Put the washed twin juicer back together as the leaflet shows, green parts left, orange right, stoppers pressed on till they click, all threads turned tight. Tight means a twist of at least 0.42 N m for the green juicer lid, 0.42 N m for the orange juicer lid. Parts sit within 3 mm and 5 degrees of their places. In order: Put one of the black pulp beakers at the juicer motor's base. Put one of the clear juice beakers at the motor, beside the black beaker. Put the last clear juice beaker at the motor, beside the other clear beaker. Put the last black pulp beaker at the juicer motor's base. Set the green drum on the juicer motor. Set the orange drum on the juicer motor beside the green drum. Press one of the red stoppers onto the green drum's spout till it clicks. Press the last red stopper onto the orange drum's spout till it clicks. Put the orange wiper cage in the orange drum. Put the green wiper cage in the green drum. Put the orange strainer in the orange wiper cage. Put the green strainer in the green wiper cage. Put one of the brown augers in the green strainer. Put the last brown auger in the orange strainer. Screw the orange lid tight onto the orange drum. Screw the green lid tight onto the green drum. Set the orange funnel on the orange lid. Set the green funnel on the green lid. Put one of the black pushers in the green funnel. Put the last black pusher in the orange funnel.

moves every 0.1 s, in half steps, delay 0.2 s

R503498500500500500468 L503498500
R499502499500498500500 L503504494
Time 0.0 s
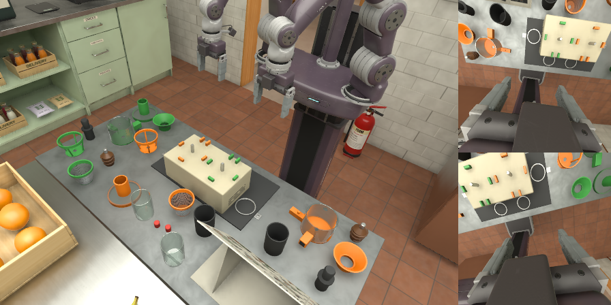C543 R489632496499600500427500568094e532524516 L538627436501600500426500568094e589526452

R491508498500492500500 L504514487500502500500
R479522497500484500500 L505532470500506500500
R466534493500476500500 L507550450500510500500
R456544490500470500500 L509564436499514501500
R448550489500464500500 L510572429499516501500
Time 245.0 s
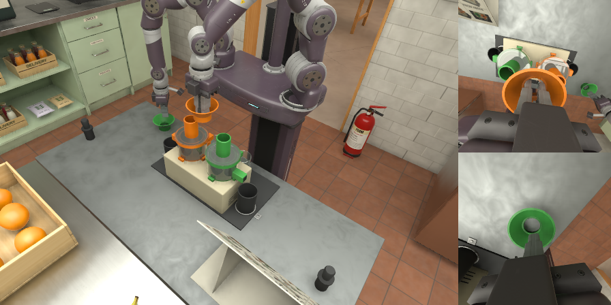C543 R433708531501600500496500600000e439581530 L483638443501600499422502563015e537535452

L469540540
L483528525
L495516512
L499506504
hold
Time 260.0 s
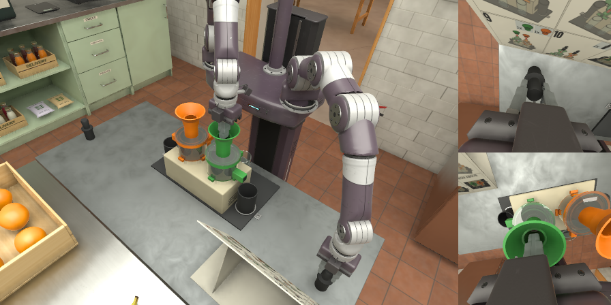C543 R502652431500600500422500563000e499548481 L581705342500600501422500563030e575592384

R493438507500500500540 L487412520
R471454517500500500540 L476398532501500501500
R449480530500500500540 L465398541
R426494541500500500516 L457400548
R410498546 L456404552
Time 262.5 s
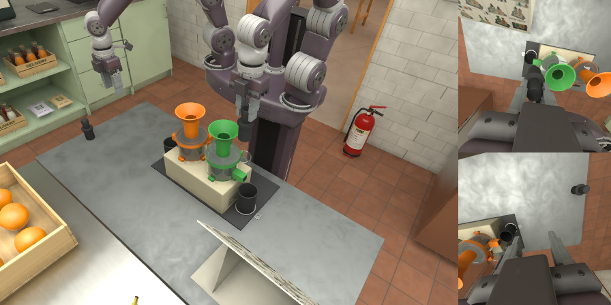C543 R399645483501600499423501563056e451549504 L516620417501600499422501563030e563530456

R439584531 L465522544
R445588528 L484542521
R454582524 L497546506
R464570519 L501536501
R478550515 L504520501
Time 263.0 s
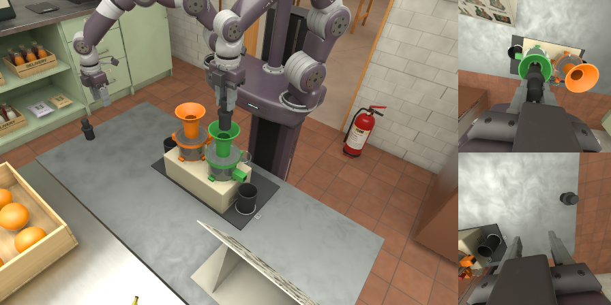C543 R381665492501600500423501563056e434567506 L503625431500600500422500563030e557531454

R489532509 L504508501
R494516503
R499506501
R500500500
hold
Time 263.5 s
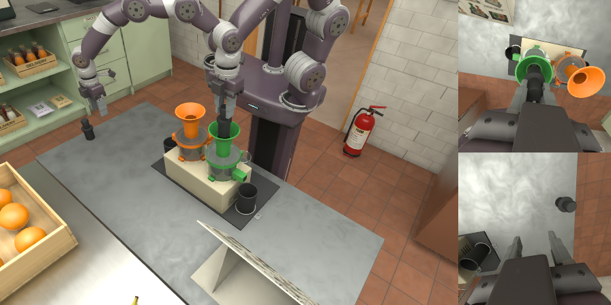C543 R375678496500600500423500563056e428578507 L503631431500600500422500563030e555532453

hold
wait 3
R504498498 L506500500
R506496497 L507500498
hold
L506498500
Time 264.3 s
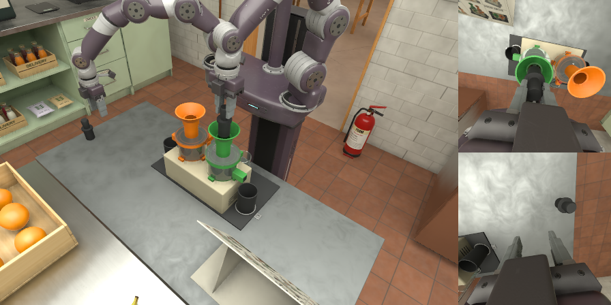C543 R374678495500600500423500563056e427578506 L503631431500600500422500563030e555532453

hold
hold
L503510500
L501524501e480498493
L501534501
R503498500 L503538503
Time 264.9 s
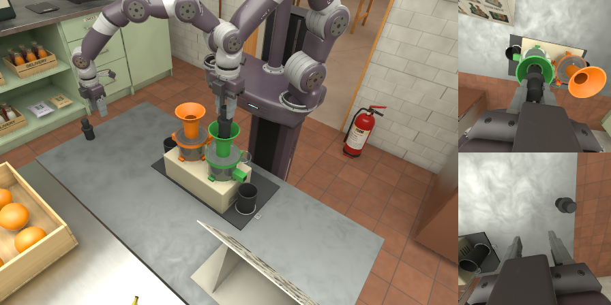C543 R375678495500600500423500563056e428578506 L503632431500600500422500563030e554532453

L504540501
L504540501
L503536500
L503528500
L503516500
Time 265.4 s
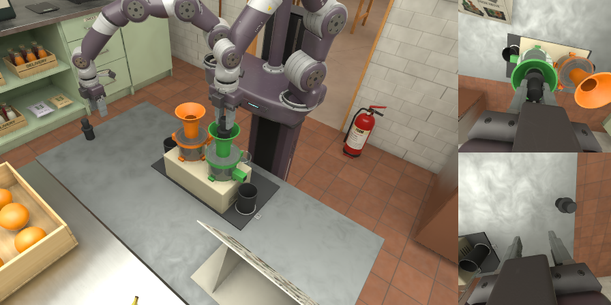C543 R375678495500600500423500563056e427577506 L503642431500600500422500563030e547534450

L503508500
hold
hold
hold
L503498500500500500515
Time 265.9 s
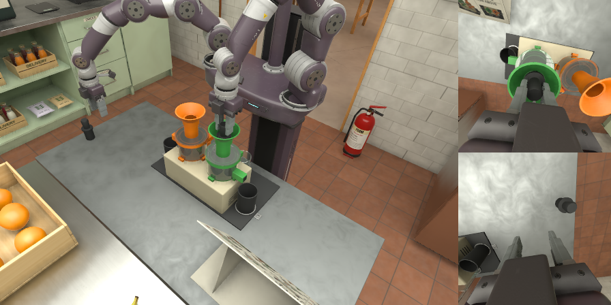C543 R375678495500600500423500563056e427577506 L503647431500600500422500563030e544536449

R503498500
hold
hold
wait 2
R500510506 L504486501e517502508
R495524512 L504468501
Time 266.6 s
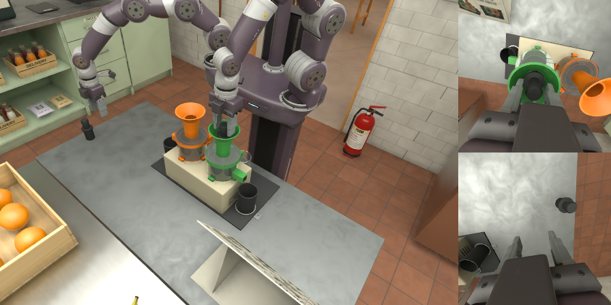C543 R375678495500600500423500563056e427577506 L503647431500600500422500563045e544536449

R491540519 L504450498
R486550525 L502440489
R490546520 L501458463
R492532515 L500480435500500500500
R496516507 L500498408
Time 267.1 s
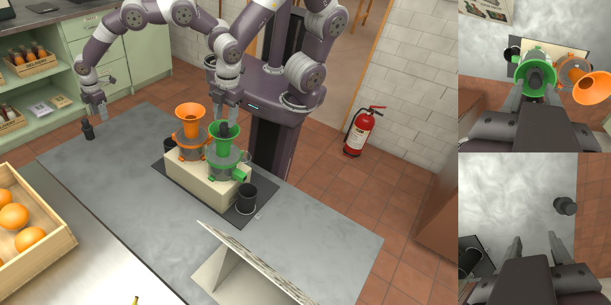C543 R372688500500600500423500563056e425585508 L503636430500600500422500563045e551534452

L502504394
R503500500 L501504388
L500504387
L500506387
L500512390
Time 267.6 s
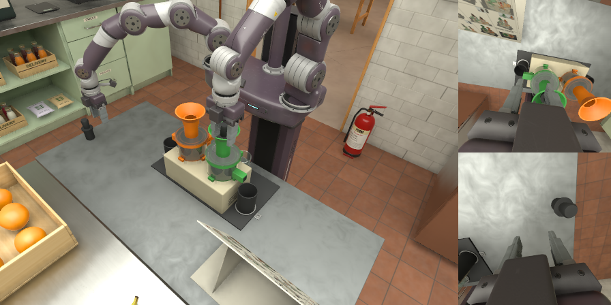C543 R371691501500600500423500563056e423589509 L502636404499600501422499563045e545536442

L499528394
L499544400
L501554415
L502554435
L503544457
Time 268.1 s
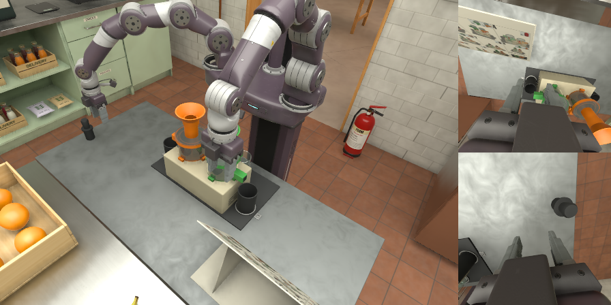C543 R371691501500600500423500563056e423589509 L501643376500600501422499563045e537545423

L502530474
L504516487
L503506494
hold
hold
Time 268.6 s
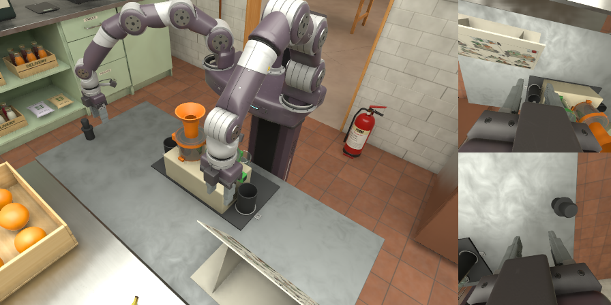C543 R371691501500600500423500563056e423589509 L501652368500600500422499563045e534553414

hold
B502496500
B508485499
B516472499
B522462499
B523460499
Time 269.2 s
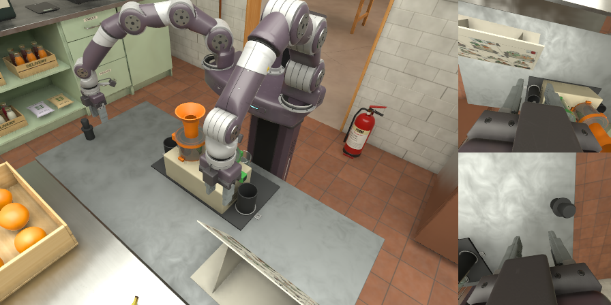C543 R369690501499600500423499564056e420589510 L499652368499600500422499563045e531553414

B519465499
B512478499
hold
hold
hold
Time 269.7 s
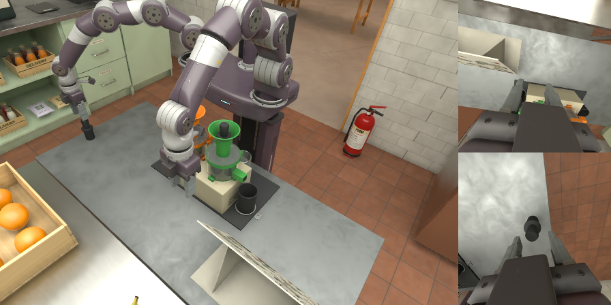C543 R346693507501600500423501564056e401589515 L475652374500600500423500563045e511553419

hold
hold
hold
hold
hold
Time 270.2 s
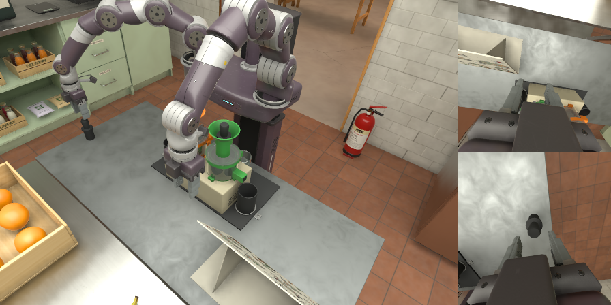C543 R348691507500600500423500564056e401589515 L478652373499600500423499563045e511554419

hold
hold
R504510498
R507522498
R508538497
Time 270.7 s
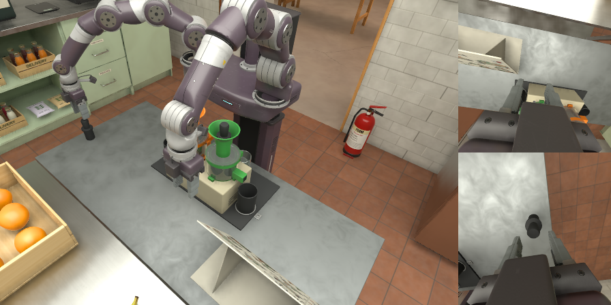C543 R348691507500600500423500564056e401589515 L478652373499600500423499563045e511553419

R507546498
R506540500
R503526500
R503514500
R501504501
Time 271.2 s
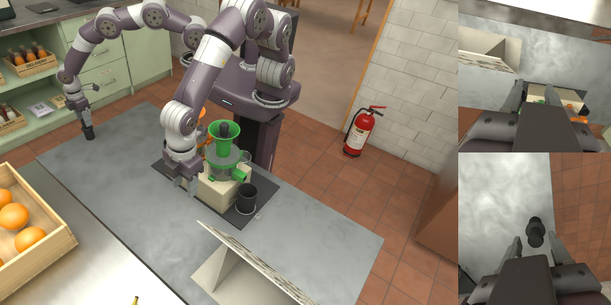C543 R349701506500600500423500564056e399596514 L477652373499600500423500563045e511553419

hold
hold
R503498500500500500460
R503498500500500500460
R503498500500500500464
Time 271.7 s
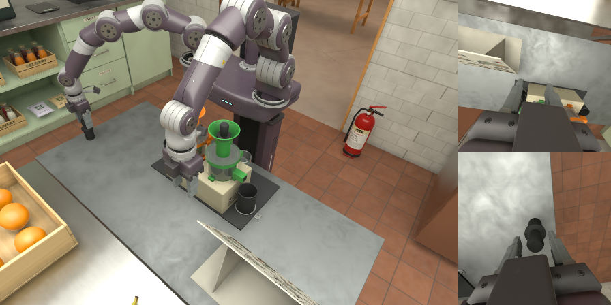C543 R349703506500600500423500564056e399598514 L478652373499600500423500563045e511553419

hold
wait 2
R510486498
R519472493
R536450487
R550430480
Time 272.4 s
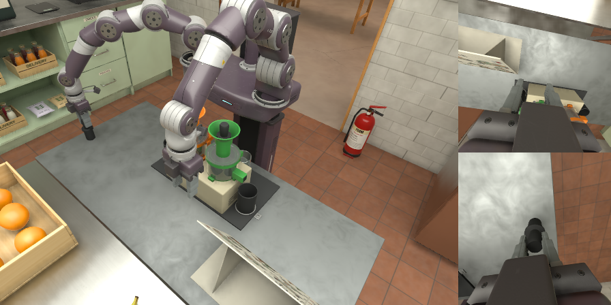C543 R350703506500600500423500564030e399597514 L477652373500600500423500563045e511553419

R562416475
R567412474
R568412472
R571414472
R571416472
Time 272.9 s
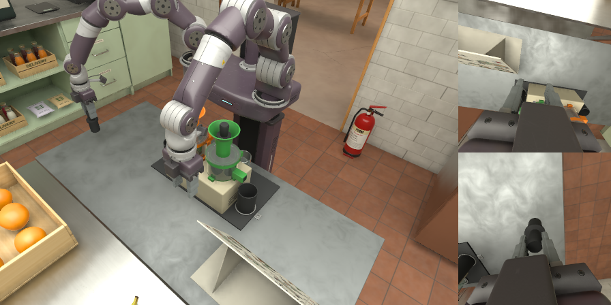C543 R363685501499600500423499564030e408576511 L478652373500600500423500563045e511553419

R571416472
R573418472
R575418470
R575418470
R575420470
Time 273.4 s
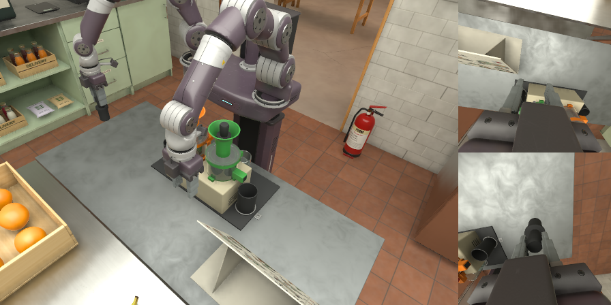C543 R381663493499600500423499564030e426555509 L478652373500600500423500563045e511553419

R576422469
R579426469
R582428469
R583430467e565458515 Le500502500
R584434466
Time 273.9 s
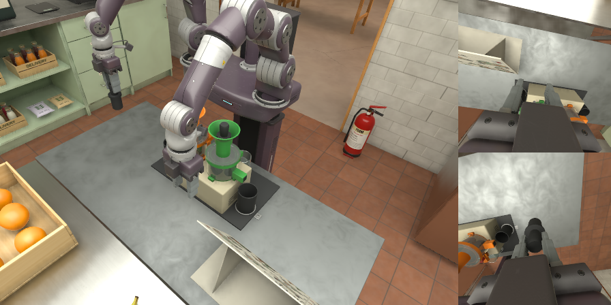C543 R401643485499600500423499564030e447540511 L478652373500600500423500563045e511554419

R587438465
R590444465
R593450462
R597460461500500497500
R600470460
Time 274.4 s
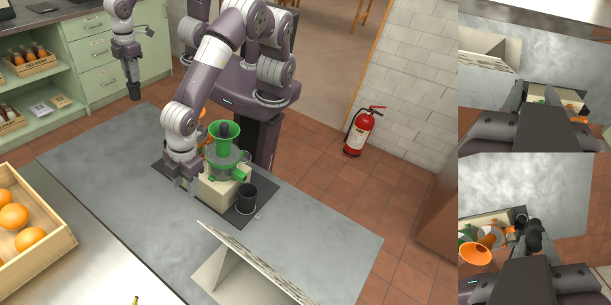C543 R424627475499600500423499564030e464532517 L478652373500600500423499563045e511554419

R603482460
R604492459
R604498459500500497500
R603500460
R596500465
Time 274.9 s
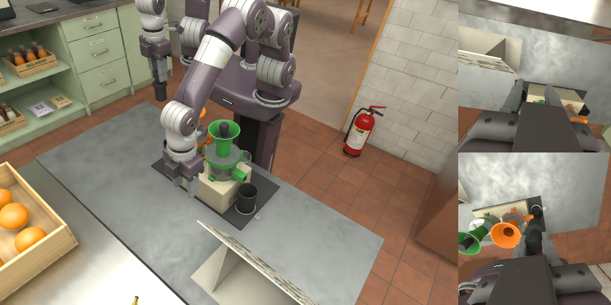C543 R450620464499600500423499564030e471530521 L478652373500600500423499563045e511554419

R585502468
R557518478
R528536490499500499500
R510538498
R504530501
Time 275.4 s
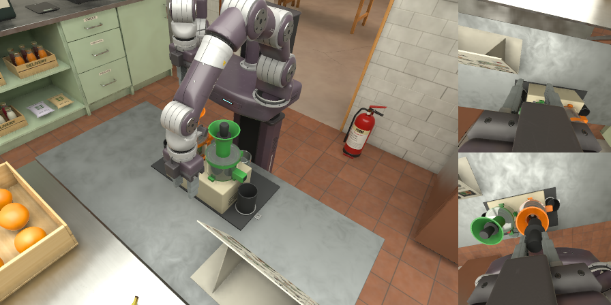C543 R472622455499600500423499564030e473531514 L478652373499600500423499563045e511554419

R501518501
R500506503
R500500503
hold
hold
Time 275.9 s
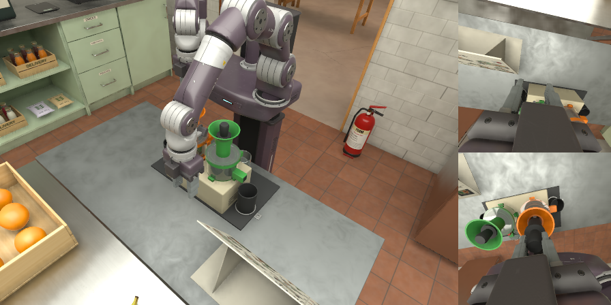C543 R474629454500600500423500564030e473533511 L478652373499600500423499563045e511554419

hold
hold
R499500504
hold
R499498504
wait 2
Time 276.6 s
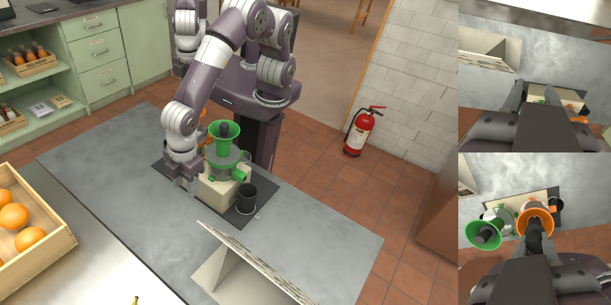C543 R473630454500600500423500564030e473533511 L478652373499600500423499563045e511554419

R500510503
R500524503e500500479 Le500502500
R500534503e500498470 Le500504500
R500538503
R500540503
R500540503
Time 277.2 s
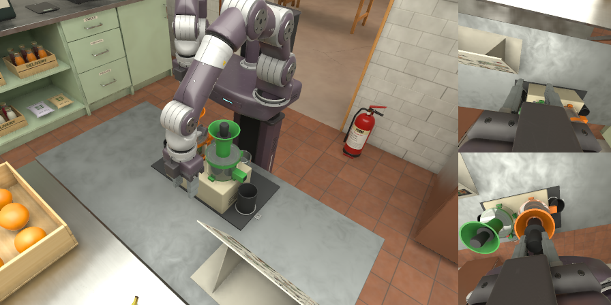C543 R473634454500600500423500564030e473533507 L478652373499600500423499563045e511554419

R500536503
R500530503
R500518503
R500506503
R500500503
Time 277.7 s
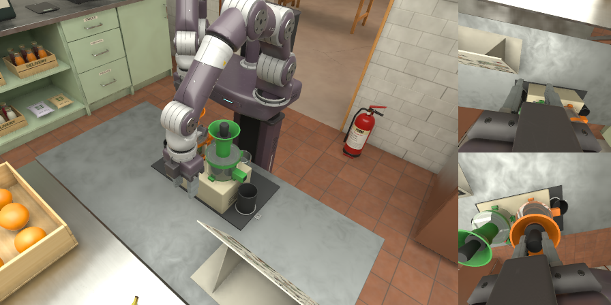C543 R473645454500600500423500564030e473536500 L478652373499600500423499563045e511554419

hold
hold
R500500503500500500516
hold
hold
hold
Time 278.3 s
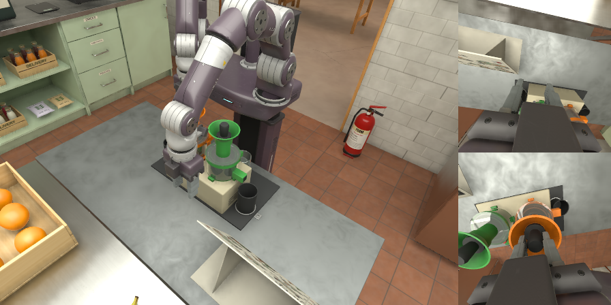C543 R473646454500600500423500564046e473536500 L478652373499600500423499563045e511554419

R503498503
hold
R500498503
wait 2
R500488503e501506517 L500498503500500500540e503510505
R500474503500500500540 L500498503500500500540e503510505
R499456504500500500540 L500496503500500500540e503506503
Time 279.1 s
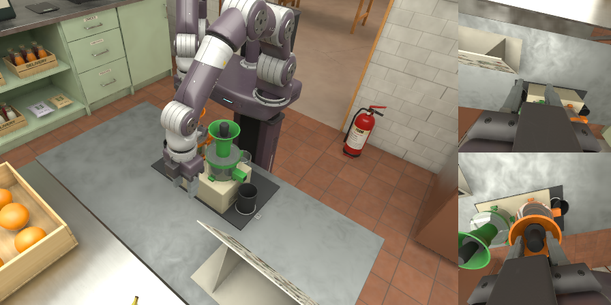C543 R473646454500600500423500564046e473536500 L478652373499600500423499563045e511554419

R495446506500500500531 L500496503500500500513e500500500
R476458518e498492517 Le499498499
R452474532
R432484546
R419484554 L500498503
